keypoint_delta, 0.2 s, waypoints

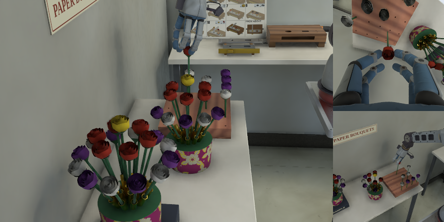R 34 356 1075, -28 95 -14, 27 -7 -96, 24, tips 18 -20 147, 18 20 146, -18 17 146, -18 -18 146. Camera 575, -2 47 88, 100 5 0

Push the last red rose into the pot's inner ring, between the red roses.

R501485457498498482496494491t500501499i500498500m500501500r500499500
